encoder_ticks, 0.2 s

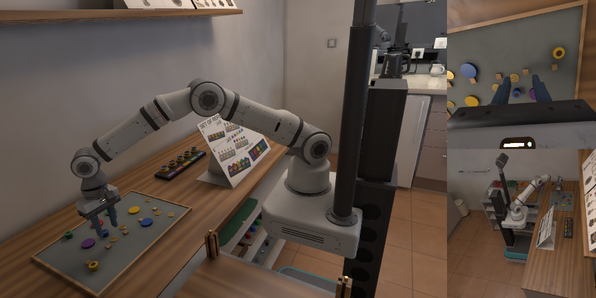R joints -45 53 64 0 63 51, 549 487 85, 0 -1 -100, 11 99 -1, 40. Torso joints 484. Base. Camera -134 900 625, 47 -79 -40, -87 -48 -8
1537,2655,2771,2045,2768,2631,40,484,0,0,2048

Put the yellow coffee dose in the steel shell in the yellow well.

1492,2715,2660,2048,2818,2673,40,484,0,0,2048
